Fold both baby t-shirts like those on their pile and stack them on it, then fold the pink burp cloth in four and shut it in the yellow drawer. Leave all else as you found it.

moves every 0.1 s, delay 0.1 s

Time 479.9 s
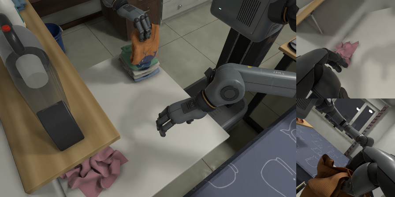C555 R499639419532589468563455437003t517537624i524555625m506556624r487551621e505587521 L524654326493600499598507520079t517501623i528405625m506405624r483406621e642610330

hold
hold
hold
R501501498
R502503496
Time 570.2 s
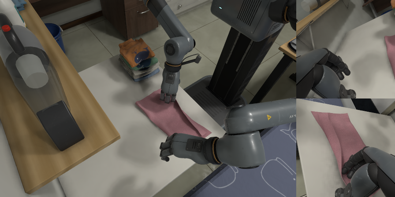C555 R529686379507597525472526408032t517521624i526570625m506571625r485570621e500605471 L524655302484599506593517468032t517478624i526430625m506429625r485430621e631618331

Rr500501500 Lt500501500i500499500
Lt500502500
hold
hold
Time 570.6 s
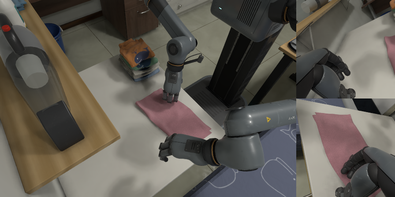C555 R530686380507597525473526407031t517523624i526570625m506570625r485570621e500606471 L523655302483598506593518467029t517476623i526430625m506431624r485430621e631618331

R500496501497501501500
R500491502494501502500
R501488503492501502500 L501500500
R502486504490502502500
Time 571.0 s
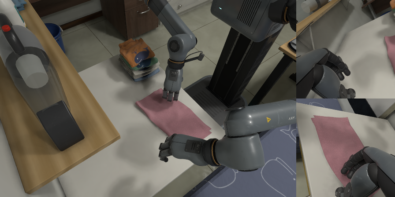C555 R530683380505598519472520406031t517523624i526570625m506570625r485570621e499606473 L523655302483598506593518468029t517476623i526430625m506430624r485430621e631618331

R502486505489502503500 L500500500
R502486506488502504500
R503488507488503504500
R505492509487504504500
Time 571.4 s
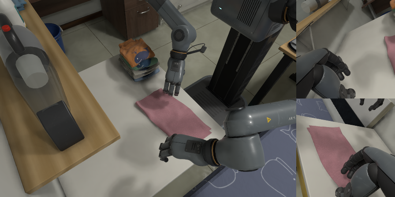C555 R531677382501600502468502405031t517523624i526570625m506570625r485570621e498607482 L523655302483598506593518468029t517476623i526430625m506430624r485430621e631618331

R506496511486505505500
R507500513485505505500r500501500e503521521
R510503515485506504500
R513505519484507504500t499499500m500501500
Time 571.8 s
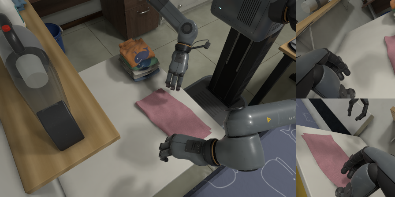C555 R533676386493598481462480410031t517523624i526571625m506570625r485570621e498615491 L523655302483598506593518468029t517476623i526430625m506430624r485430621e631618331

R515505521483507504500
R516506523484507504500i500501500r500501500
R516508523484508504500e513529519
R515509523484508504500t500499500i500501500m500501500r500501500
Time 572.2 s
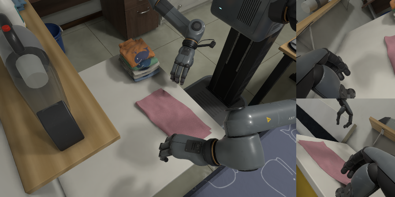C555 R540677394484590459455457422032t517522624i526571625m506571625r485571621e502628502 L523655302483598506593518468029t517476623i526430625m506430624r485430621e631618331

R513510521484507505500
R511511520485506506500i500501500r500501500
R509514518485505506500
R507517515486504506500t500499500
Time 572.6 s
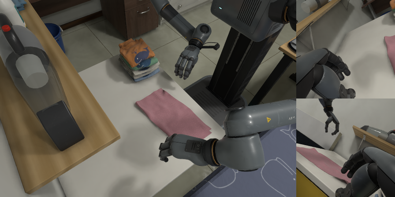C555 R545681403473576441452436439034t516522624i526572625m506572625r485572621e508639509 L523655302483598506593518468029t517476623i526430625m506430624r485430621e631618331

R505522513487503506500e511517501
R503526512488503506500e511516498
R502528512490502506500e512517497
R502528511491502506500m500501500e512517496
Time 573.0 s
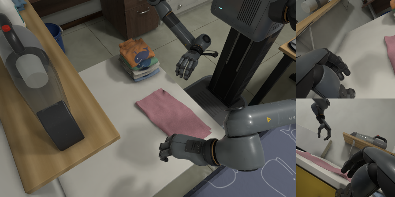C555 R546690408464561429456422455035t516521624i526572625m506572625r485573621e514647510 L523655302483598506593518468029t517476623i526430625m506430624r485430621e631618331

R501528509492502505500
R500525507493501505500
R500522506494501504500
R500518505495501503500
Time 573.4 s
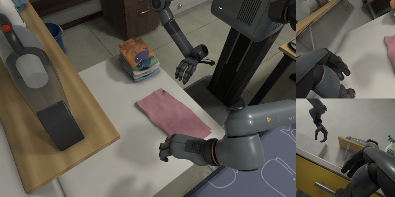C555 R547700411458550424462415465035t516521624i526572625m506573625r485573621e519654508 L523655302483598506593518468029t517476623i526430625m506430624r485430621e631618331

R500511503497500502500
hold
R500500500
hold
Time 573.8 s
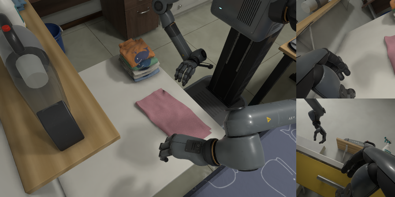C555 R547705413457544422465412470035t516521624i526572625m506573625r485573621e522657507 L523655302483598506593518468029t517476623i526430625m506430624r485430621e631618331

hold
R499502498500501501500
R497503495500503502500t500501500m500499500
R496505493499504503500
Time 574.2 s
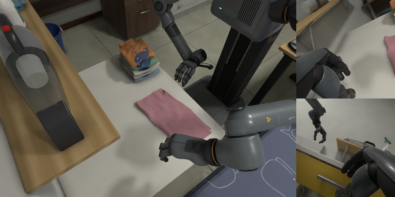C555 R546705413456544422465411470035t516521624i526572625m506573625r485573621e522657507 L523655302483598506593518468029t517476623i526430625m506430624r485430621e631618331

R495506492499504503500i500499500r500499500
R494506491499503503500m500499500
R493505491500503502500t500501500r500498500
R493505491500503502500i500499500m500498500
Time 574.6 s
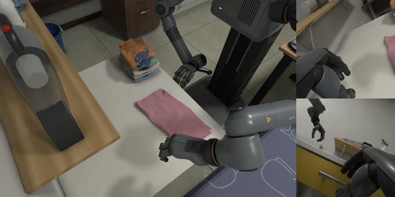C555 R544707409450541424467410473034t517522624i526572625m506572625r485572621e525660504 L523655302483598506593518468029t517476623i526430625m506430624r485430621e631618331

R494505492m500499500
R495504493500502501500t500501500i500499500m500499500
R495503495
hold
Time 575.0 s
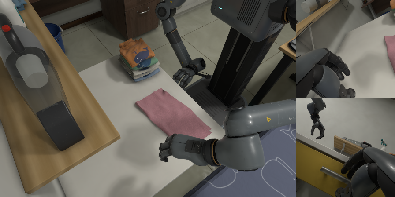C555 R541709405446540426468409474031t517523624i526571625m506571625r485570621e527662501 L523655302483598506593518468029t517476623i526430625m506430624r485430621e631618331

R498501499
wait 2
Rt500506500i499494500m500495500r500496500
hold
Rt500505500i499494500m500495500r500496500
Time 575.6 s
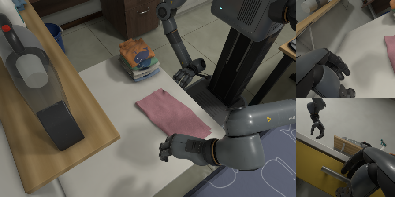C555 R541709405445539426468409474028t517524624i526569625m506569625r486568621e527663501 L523655302483598506593518468029t517476623i526430625m506430624r485430621e631618331

Rt500505500i499494500m500495500r500496500
Rt500505500i499494500m500495500r500496501
Rt500505500i499494500m500495500r500496500
Rt500505500i499494500m500495500r500495500
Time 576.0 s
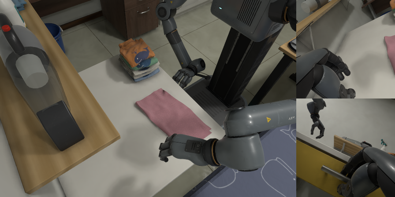C555 R540710405446540426468409474014t517532624i525561625m506562625r486562621e527662501 L523655302483598506593518468029t517476623i526430625m506430624r485430621e631618331

Rt500505500i499493500m500495500r500495500
Rt500505500m500495500r500495500
Ri500496499m500494500r500495500
Rt501506498i500494498m500498499r501493500
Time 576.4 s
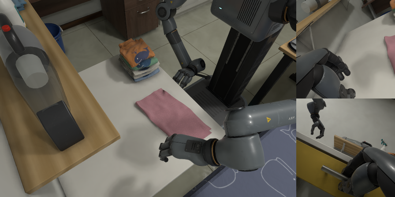C555 R540710405446540426468409474003t517536624i524554626m506557625r487557621e527662501 L523655302483598506593518468029t517476623i526430625m506430624r485430621e631618331

Rt502519492i499488495m500497497r501493500
Rt504530486i499482492m500495496
Rt504532484i498480490m500494496
Rt505529485
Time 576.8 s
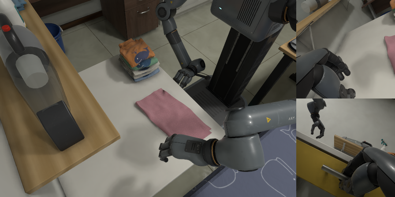C555 R540710405446540426468409474000t517540623i524552625m506551622r487549621e527663501 L523655301483598506593518468029t517476623i526430625m506430624r485430621e631618331

Rm500497499
hold
R502498502
R505498504
R509498506e500499500
R513498509
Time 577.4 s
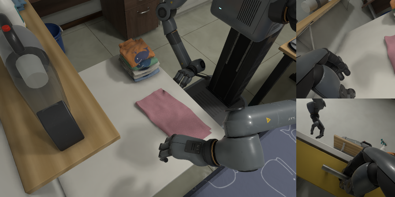C555 R540710405446540426468409475000t516541622i524551625m506549622r487548621e527663500 L523655301483598506593518468029t517476623i526430625m506430624r485430621e631618331

R517497512500499500500
R520497514
R520498514
R519497514
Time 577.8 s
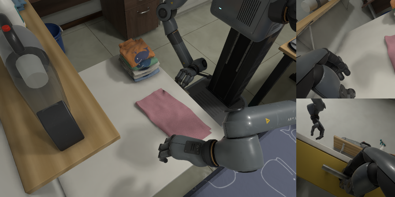C555 R544710407445539426468409475000t516541622i524552625m506549622r487548621e528663501 L523655301483598506593518468029t517476623i526430625m506430624r485430621e631618331

R517497513
R515498511
R513498509
hold
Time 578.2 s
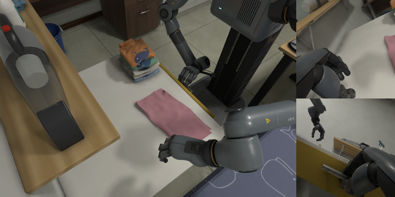C555 R548710410445539426468409475000t516541622i524552625m506549622r487548621e530664502 L523655301483598506593518468029t517476623i526430625m506430624r485430621e631618331

hold
hold
R509498507
R512498509
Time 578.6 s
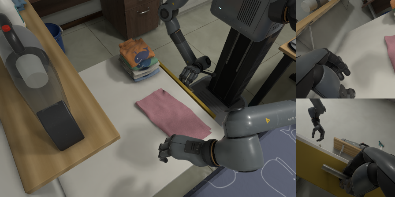C555 R549710411445539426468409475000t516541622i524552625m506549622r487548621e530665503 L523655301483598506593518468029t517476623i526430625m506430624r485430621e631618331

R514498511
R516498512
R517498513
R518498513
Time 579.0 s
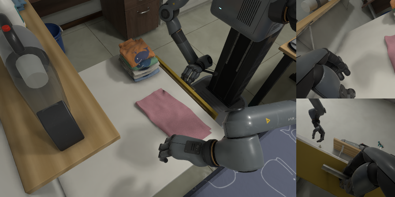C555 R552710413445539426468409475000t516541622i524552625m506549622r487548621e532665503 L523655301483598506593518468029t517476623i526430625m506430624r485430621e631618331

R519498514
R520498515500498500500
R521498516
R521498516e510504513
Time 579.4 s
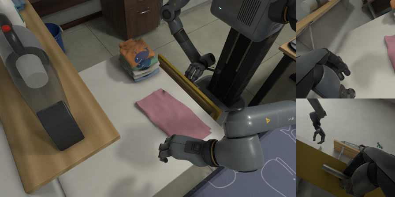C555 R558710417446539425468409475000t516541622i524552625m506549622r487548621e534666505 L523655301483598506593518468029t517476623i526430625m506430624r485430621e631618331

R522498517500498499500e510504514
R523498518499497499500e507502511
R523498518499495499500
R522498518499494499500
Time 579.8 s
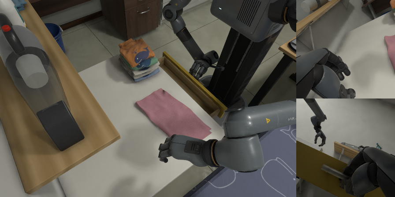C555 R563710421448539424468409475000t516541622i524552625m506549622r487548621e537668509 L523655301483598506593518468029t517476623i526430625m506430624r485430621e631618331

R522498519499492499500
R522498520499492499500
R522498519499492499500
R521498519498492499500e502498510
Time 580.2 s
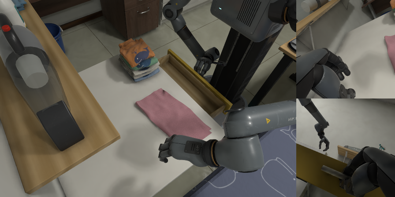C555 R571710427456538419469409474000t517542622i524553625m506549622r487548621e537667511 L523655301483598506593518468029t517476623i526430625m506430624r485430621e631618331

R520498519498492499500e504497514
R520498519499493499500e504498513
R520498519499493499500
R519498518499493499500
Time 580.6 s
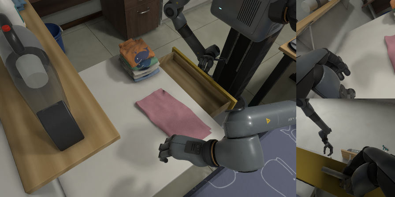C555 R578710431465537414470409473000t517542622i524553625m506549622r487548621e538667514 L523655301483598506593518468029t517476623i526430625m506430624r485430621e631618331

R517498518499494499500
R516498517499494499500
R515498516499494499500
R514498516499494499500
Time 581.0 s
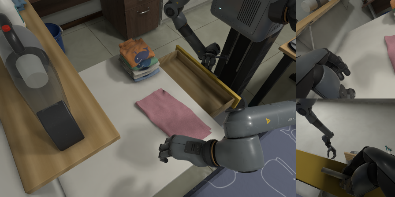C555 R583711434470536412470409473000t517542622i524554625m506549622r487547620e539667515 L523655301483598506593518468029t517476623i526430625m506430624r485430621e631618331

R513498515500495499500
R512498513500496500500
hold
R507498510
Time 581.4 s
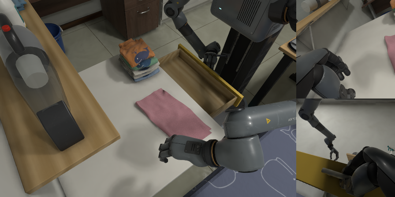C555 R586711437475536410471409472000t517542622i524554625m506549622r488545620e539667516 L523655301483598506593518468029t517476623i526430625m506430624r485430621e631618331

hold
hold
R505498508 L501499511499503499500t500501500i500499500m500498500r500499500
L502501521499505498500t500503500i500497500m500497500r500497500
R504498508 L503504529499507498500m500497500
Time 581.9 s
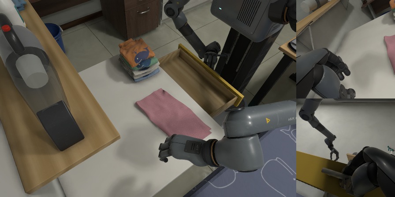C555 R587711437475536410471409472000t517542622i524554625m506549622r488545620e539667516 L523655303484599506592517466030t517476623i526430625m506430625r485429621e631618331

R504498507 L503506533499509498500t500503500i500497500m500498500r500498500e506499500
L502508537499510498500t500503500i500497500m500497500r500498500
R503498506 L502510541499511497500t500503500r500498500
L503514543498511497500t500504500i500497500m500497500r500497500
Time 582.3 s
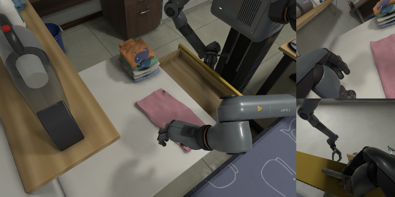C555 R586711437475536410471409472000t517542622i524554625m506549622r488545620e539667516 L524658316488599506588514455037t517480623i526426625m506426625r485426621e633618331

R503499505 L503517543498511497500
L503519542498511497500t500503500i500497500m500497500r500497500
R502499504500498499500 L503520541498510497500
L504523537498509497500t500503500i500497500m500497500r500497500
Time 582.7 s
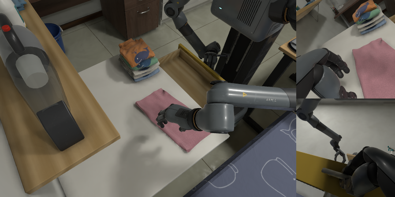C555 R586711437475536410471409472000t517543622i524554625m506549622r488545619e539667515 L525665332493600505581509442043t517483623i526423625m506424625r485424621e633621332

R501499503 L503524534498509498500
L502524530498508498500t500502500i500498500m500498500r500498500
L502523525498506498500t500502500m500498500r500498500
R501499502 L502520520499505498500i500499500e496505502
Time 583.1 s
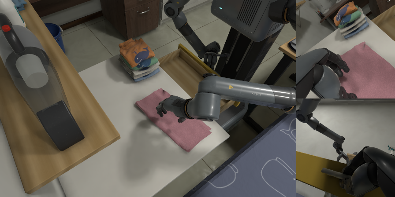C555 R586711437476536410470409472000t517543622i524554625m506550622r488544619e539666515 L526677348498600502572503430049t517486623i527420625m506420625r484420621e632626333

L502516516499504499500
L501509509
hold
hold
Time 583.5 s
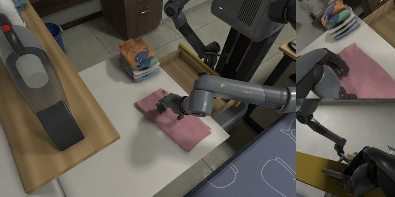C555 R586711437476536410470409472000t517543622i524554625m506550622r488544619e539666515 L527684355500600500568500426052t517487623i527419625m506419625r484419621e630628334

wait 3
L500499500
hold
hold
L500502500
L500506501500501500500
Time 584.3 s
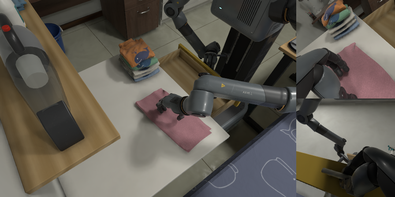C555 R586711437476536410470409472000t517543622i524554625m506550622r488544619e539666515 L527684355500600500568500426052t517488623i527419625m506419625r484419621e630628334

L500509501500502500500
L500509501500502500500
L500509500500502500500
L500507500
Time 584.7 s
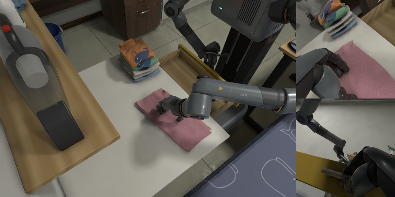C555 R586711437476536410470409472000t517543622i524554625m506550622r488544619e539666515 L527687355500600500566500425052t517488623i527419625m506419625r484419621e629630334

hold
L501503500
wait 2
Lt500497500i500501500m500501500r500505500
Lt500490500i500505500m500502500r501506500
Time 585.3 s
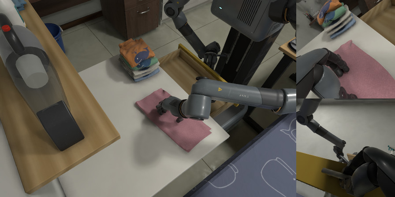C555 R586711437476536410471409472000t517543622i524554625m506550622r488544619e539666515 L527688355499600500565501424052t517488623i527420625m506419624r484419621e629630335

Lt501484498i499509499m500504499
Lt501482498i499510499m500505500r500503500
Rt504528486i498478490m500497498r500505503 Lt501484497i499509498m500506499r500504500
Lt501492499i499507500m500506500r500505500
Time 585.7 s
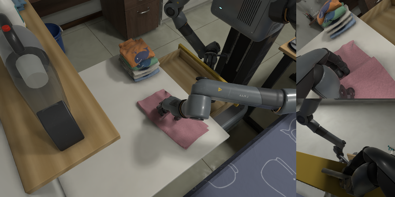C555 R586711437476536410471409472000t517543622i524554625m506550622r488544619e539666515 L527688355499600500565501424033t517475622i526426624m506423624r485425621e629630335

Lt500498500m500505500r501506500
L500501500t500503501i500502500r500505500
Li500502500m500503500r500505500
Lt500503501i500501500
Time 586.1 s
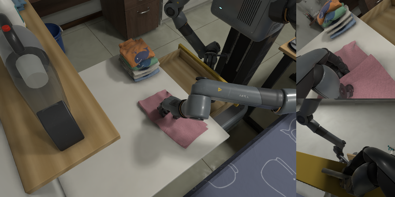C555 R586711437476536410470409472000t517543622i524554626m506550622r488544620e539666515 L527688355499600501565501424021t518469622i525432624m506429624r486432621e629630335

Lt500501501
Lt500495499i500504499m500503500r500501500
Lt501490498i499507499m500504500r500501500
Lt501488497i499508499m500505500r500502500
Lt501491497i499506499m500504499r500502500
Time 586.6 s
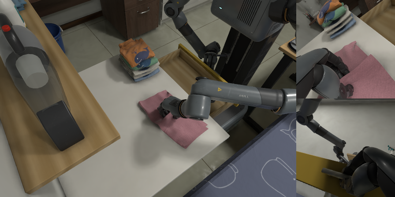C555 R586711437476536410470409472000t517543622i524554626m506550622r488544620e539666515 L527688355499600500565501424015t518465621i525436623m506433623r486435621e629630335

Lt500493498i500506499m500504499r500504500
Lm500504500
Lt500495499m500503500r500503500
Lt500494499i500506499m500503500r500503500
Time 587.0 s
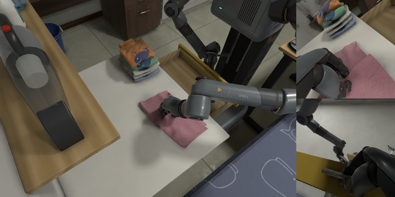C555 R586711437476536410470409472000t517543622i524554626m506550622r488544620e539666515 L527688355499600500565501424003t518458620i525440623m506438623r486439621e629630335

hold
Lt501493497i499507498m500504499r500502500
Lt501492497i499507498r500502500
Lm500504499r500502500
hold
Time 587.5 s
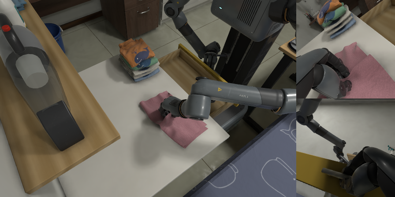C555 R586711437476536410470409472000t517543622i524554626m506550622r488544620e539666515 L527688355499600500565501424001t518458621i525441624m506440623r487443621e629630335

Li499508497r500501500
Lt501491497r500501500
hold
hold
hold
Lm500504499r500501500
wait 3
L501499500
L501495500
L500492500
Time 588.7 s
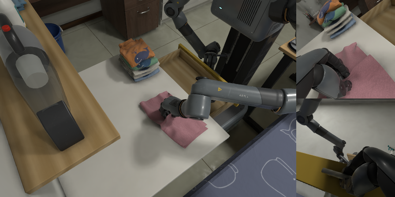C555 R586711437476536410470409472000t517543622i524554626m506550622r488544620e539666515 L527688355500600500565500424000t518458621i525442624m506441624r487445621e629630335

L500489500500501500500t501491497i499508498
L500487500
L500486500t501490497r500501500
L500485500i499509497m500504499
